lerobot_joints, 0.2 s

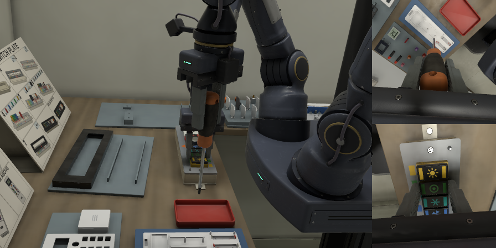R joints -33 38 -3 125 -31 32 149, 320 -47 61, 1 -1 -100, 100 1 1, 42. L joints -41 1 -35 106 -20 76 -41, 364 252 281, 0 -1 -100, -79 -61 1, 33. Torso joints 509. Base. Camera 481 869 529, -12 -91 -38, -99 10 7
{"right_j1.pos": -33.5, "right_j2.pos": 37.7, "right_j3.pos": -2.9, "right_j4.pos": 125.0, "right_j5.pos": -31.3, "right_j6.pos": 31.6, "right_j7.pos": 149.4, "right_grip.pos": 38, "left_j1.pos": -41.1, "left_j2.pos": 1.3, "left_j3.pos": -35.0, "left_j4.pos": 105.8, "left_j5.pos": -19.5, "left_j6.pos": 76.2, "left_j7.pos": -41.1, "left_grip.pos": 30, "t1.pos": 509.1, "forward.pos": 0.0, "left.pos": 0.0, "turn_left.pos": 0.0}

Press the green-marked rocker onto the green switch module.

{"right_j1.pos": -33.3, "right_j2.pos": 37.7, "right_j3.pos": -3.0, "right_j4.pos": 125.0, "right_j5.pos": -31.4, "right_j6.pos": 31.5, "right_j7.pos": 149.3, "right_grip.pos": 49, "left_j1.pos": -41.1, "left_j2.pos": 1.3, "left_j3.pos": -35.0, "left_j4.pos": 105.8, "left_j5.pos": -19.5, "left_j6.pos": 76.3, "left_j7.pos": -41.1, "left_grip.pos": 0, "t1.pos": 509.0, "forward.pos": 0.0, "left.pos": 0.0, "turn_left.pos": 0.0}
